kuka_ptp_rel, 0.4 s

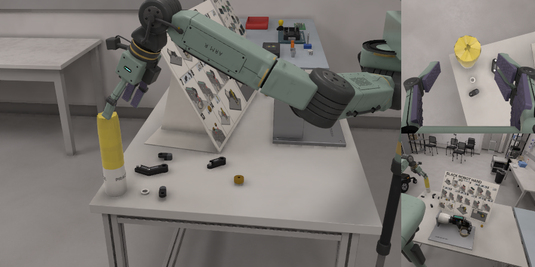R joints -64 99 65 70 86 87 6, 852 252 239, 48 -13 -87, -27 -96 0, 84. Torso joints 620. Base. Camera 512 1155 609, 15 -89 -43, -99 -16 -2

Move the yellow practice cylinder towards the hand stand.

PTP_REL {A1 0.59, A2 0.17, A3 0.18, A4 -1.62, A5 -0.08, A6 0.16, A7 0.33}
